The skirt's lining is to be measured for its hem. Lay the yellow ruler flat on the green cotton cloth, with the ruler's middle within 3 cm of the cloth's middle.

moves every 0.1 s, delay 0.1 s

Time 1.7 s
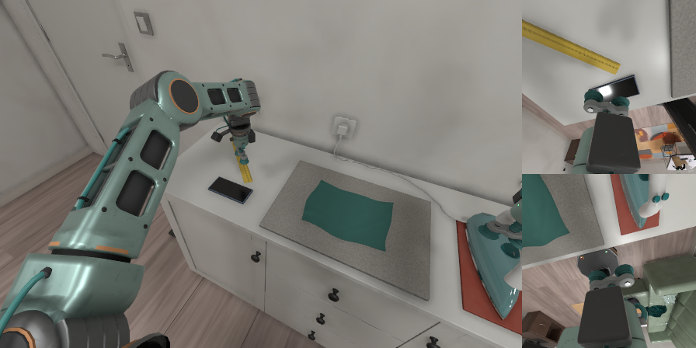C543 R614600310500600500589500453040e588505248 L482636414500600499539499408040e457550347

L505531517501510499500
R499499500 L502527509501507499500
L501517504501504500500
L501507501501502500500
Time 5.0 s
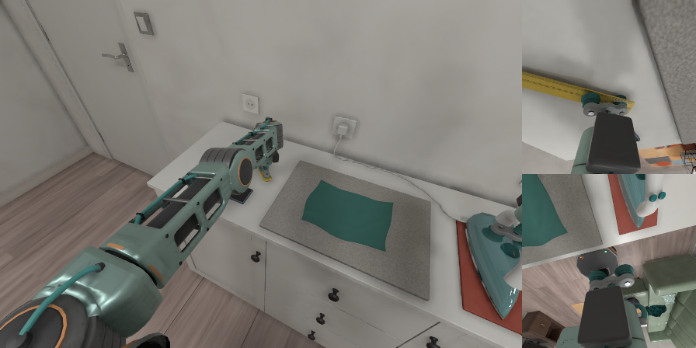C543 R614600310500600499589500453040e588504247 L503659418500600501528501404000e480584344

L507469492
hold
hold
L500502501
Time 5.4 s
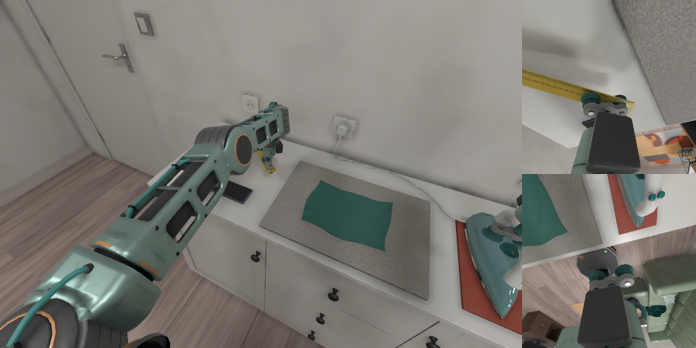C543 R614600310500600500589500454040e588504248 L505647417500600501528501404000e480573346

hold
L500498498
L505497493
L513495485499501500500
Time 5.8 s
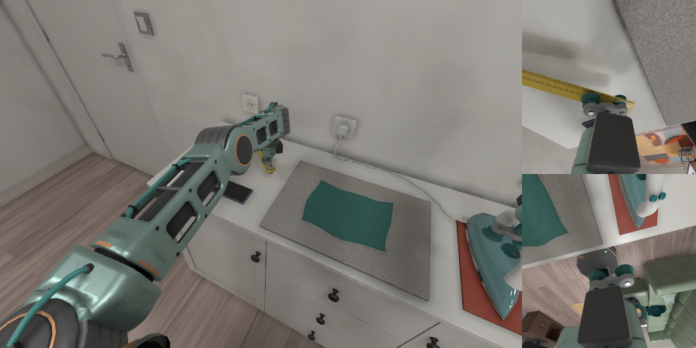C543 R614600310500600499589500454040e588504247 L505647416500600500528500404000e480573345

L522492476499502500500
L530490467499503500500
L535489461499503500500e502474495
L536490460499503500500e504480494
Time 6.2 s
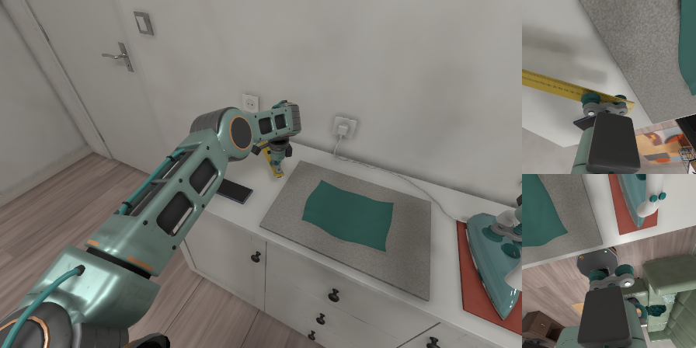C543 R614600310500600499589500454040e588504247 L514645407500600500525500403000e480562344

L535492461499503500500
L536493461
L536494461499502500500
L536494461499503499500
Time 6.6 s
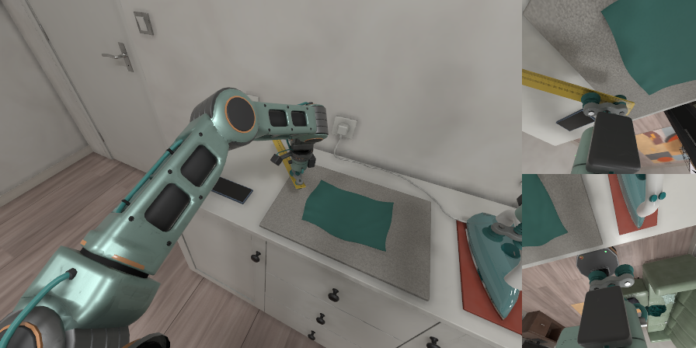C543 R614600310500600499589500454040e588504247 L530641389500600501522501402000e483554341

L536495461499503499500
L536495462499503500500
L537497461499503500500e522500487
L537498460499503500500e522502486
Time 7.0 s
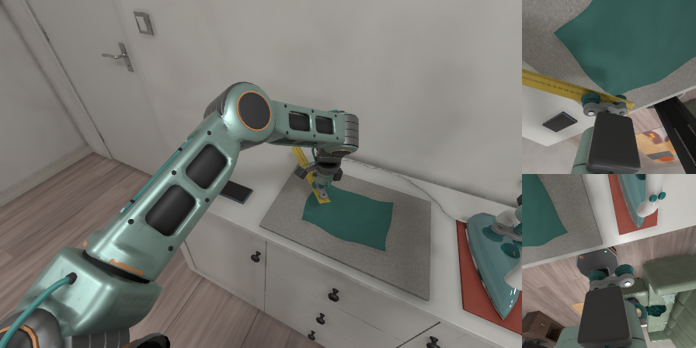C543 R614600310500600499589500454040e588504247 L546638372500600501517501401000e491550335

L536501460499503500500e524504484
L536503461499503500500
L534511464499502499500
L530523468500502499500
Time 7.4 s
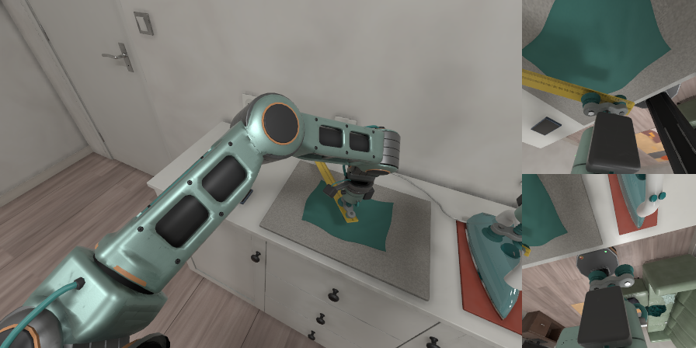C543 R614600310500600499589500454040e588504247 L562639355500600500513500401000e502552328

L522531476500502500500
L511532488
L504528496
L501522500499500499500
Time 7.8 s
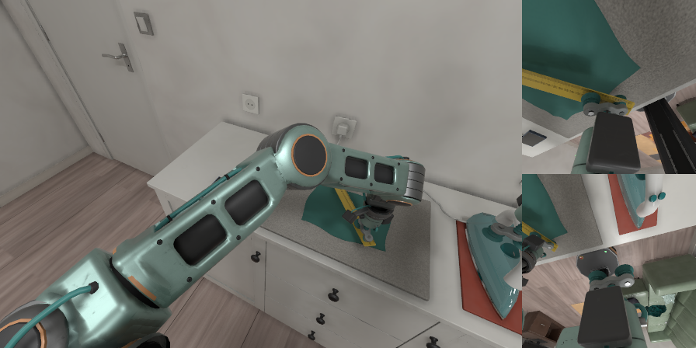C543 R614600310500600499589500454040e588504247 L571652344499600500511500401000e511563322

L500517500
L500512499
L500509499
L500509499
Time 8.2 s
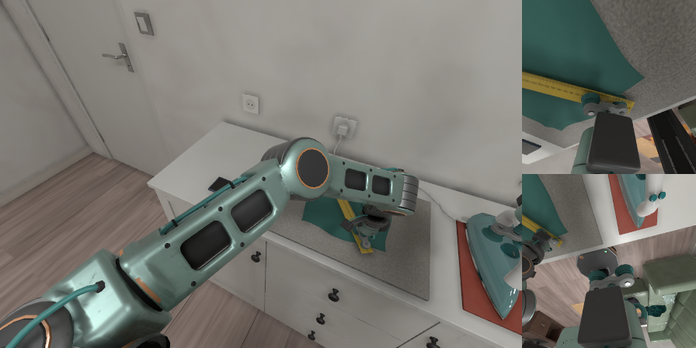C543 R614600310500600499589500454040e588504247 L572657345500600501511501401000e512565322

hold
hold
hold
L500508499500500500530
hold
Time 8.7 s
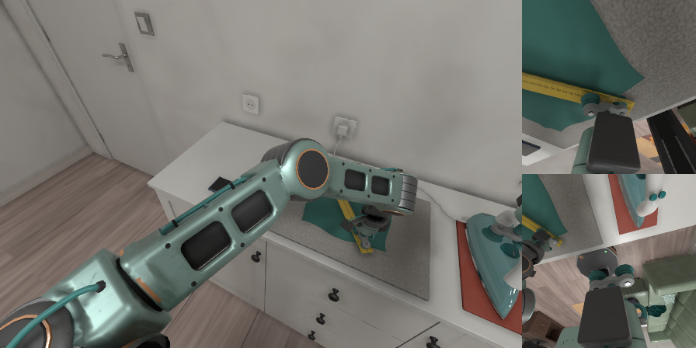C543 R614600310500600499589500454040e588504248 L572657345500600500511500401000e512566322

hold
hold
hold
hold
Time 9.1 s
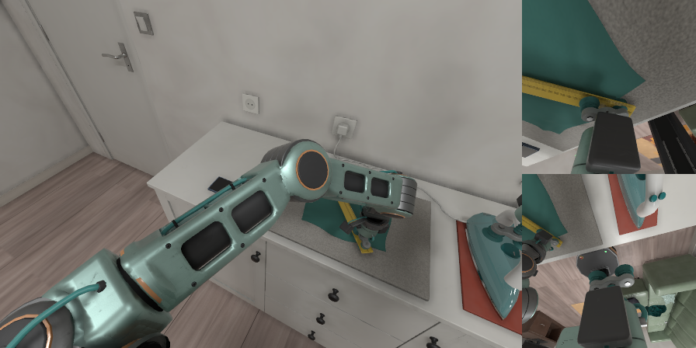C543 R614600310500600499589500453040e588504247 L572659344500600501510501401040e512566322

L499498500
L499491500
L496480500
L491469500
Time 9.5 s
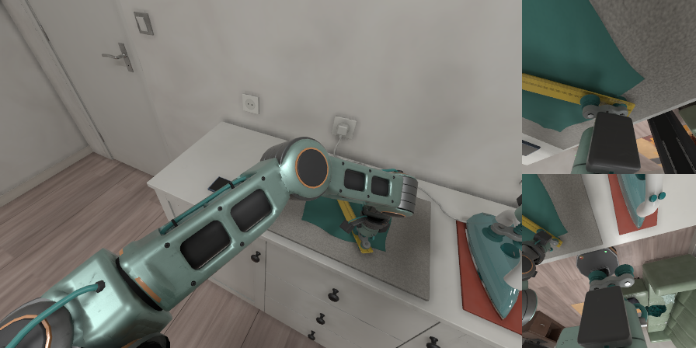C543 R614600310500600499589500454040e588504247 L572657344500600502511502401040e511565322

L484463502e481472512
L476461503
L469464505
L464468505
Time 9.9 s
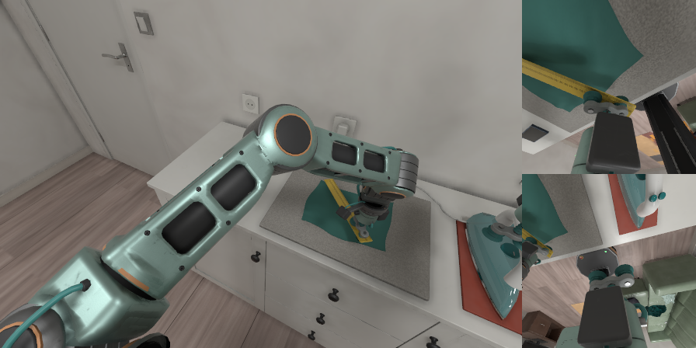C543 R614600310500600499589500454040e588504247 L565642345501600501511501401040e503552327

L462474505499500501500
L465480504
L474487503
L487495502
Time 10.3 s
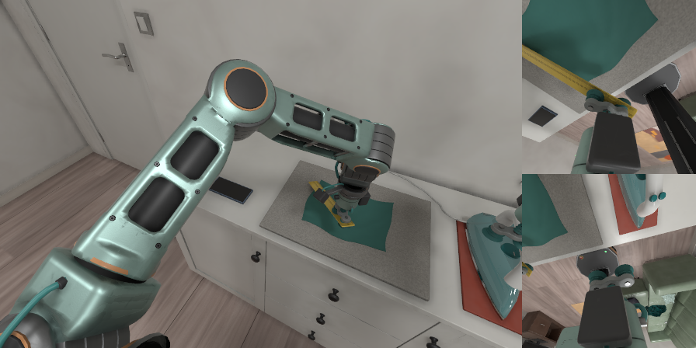C543 R614600310500600499589500454040e588504247 L550630347501600501510501401040e488540333

L497499501
hold
hold
hold
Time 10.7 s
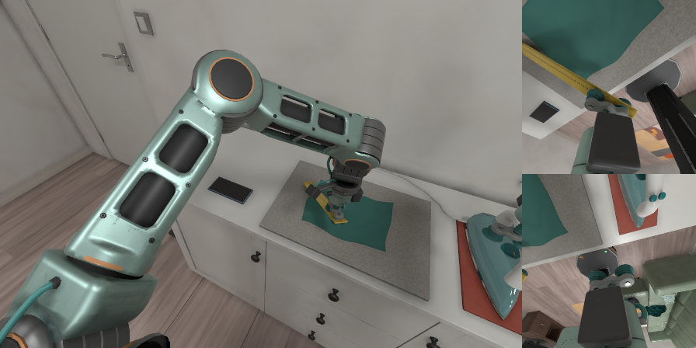C543 R614600310500600499589500454040e588504247 L547629347500600500510500401040e484539334

L508504500500499500500
L517509501500498500500
L525515502500496500500
L531519502500495500500
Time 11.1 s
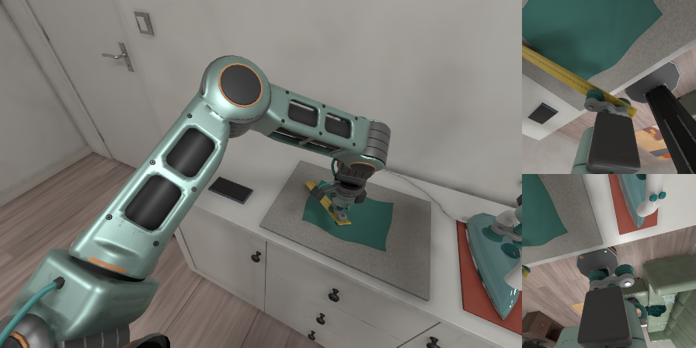C543 R614600310500600499589500454040e588504247 L551631348500600500512500401040e489541333

L533520501500495500500
L531520501501495499500
L531522501501495499500
L530522502501495500500
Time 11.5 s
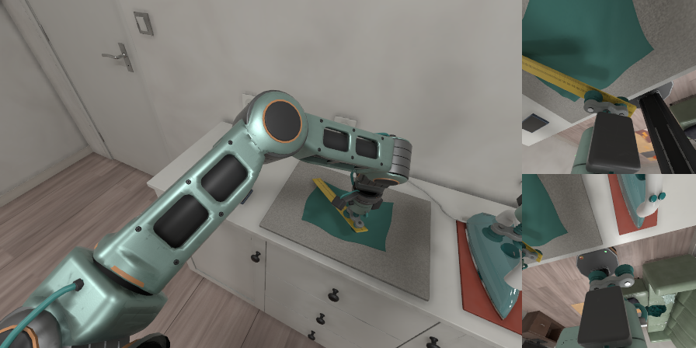C543 R614600310500600499589500454040e588504247 L564640348500600500519500402040e502551327

L524517501500496499500
L516511501500497499500
L507506501
L502502500
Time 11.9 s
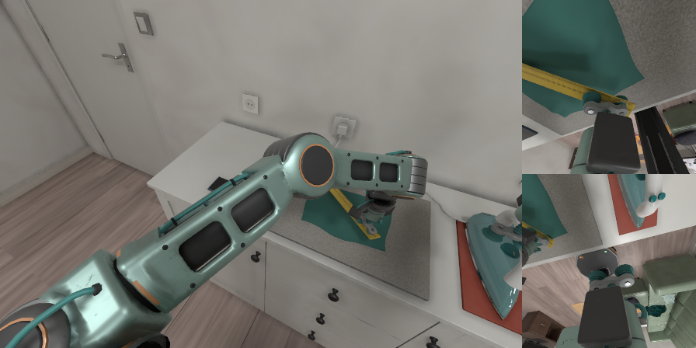C543 R614600310500600499589500454040e588504247 L574647349500600499525499403040e513563319

hold
hold
L500492500507500501500
L499484500512501503500
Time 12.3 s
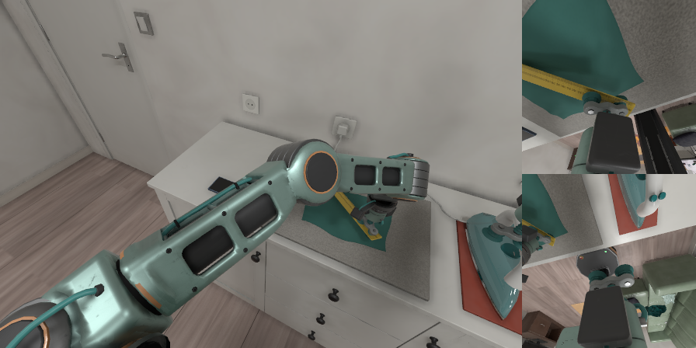C543 R614600310500600499589500454040e588504247 L575648349500600500526500403040e514563319

L497478498513503504500e501480492
L494475496513505503500e498476495
L491477496510509502500
L487482496507513502500
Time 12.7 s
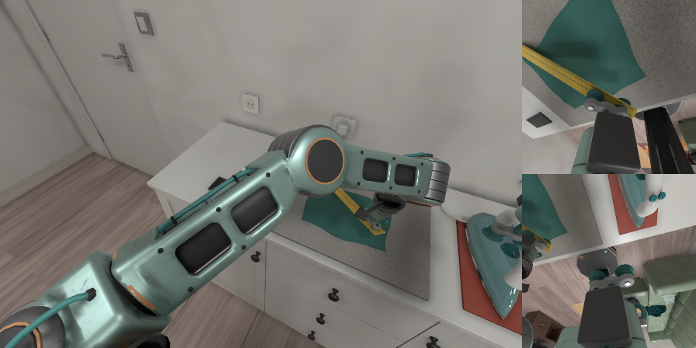C543 R614600310500600499589500454040e588504247 L574639348496598519521519404040e514554317

L484488495505515501500
L483492495503517501500
L482496496502518501500
L483499497500518500500
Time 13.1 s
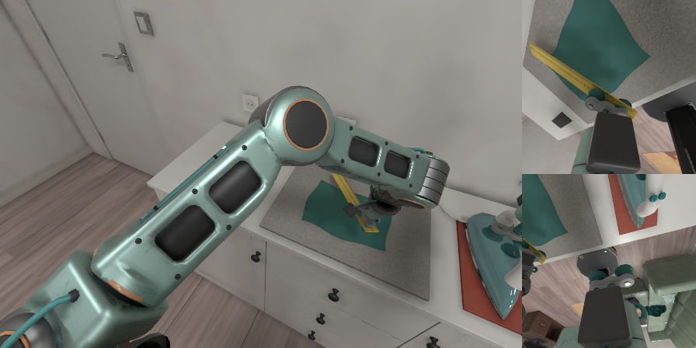C543 R614600310500600499589500454040e588504247 L567633346500596527499527404040e506543319

L483500499500517500500
L483500500500517500500
L483500501500518500500e479492513
L484500502499518501500
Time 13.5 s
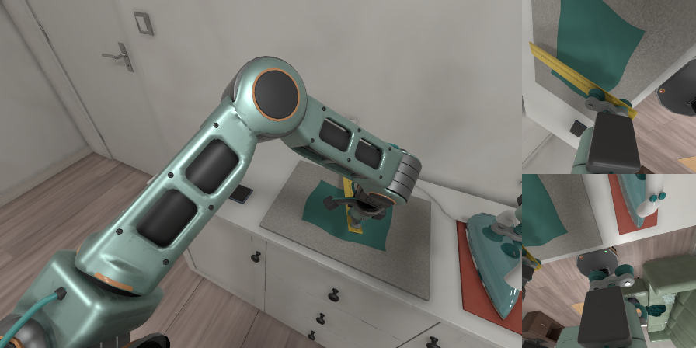C543 R614600310500600499589500454040e588504247 L560633345508596527474528408040e497536324

L485500504499517501500
L485500506500517500500
L486500507500518500500
L487499508500517500500
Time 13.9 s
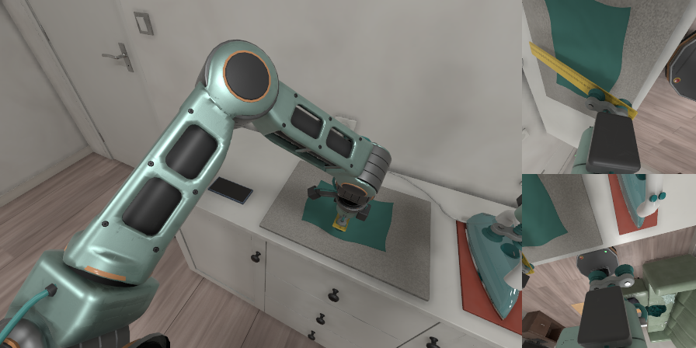C543 R614600310500600499589500454040e588504247 L553633347514596524450528418040e488533329

L487499509500517500500
L488500510500518500500
L489500511500517500500
R500500501 L491500512500517500500e484501508
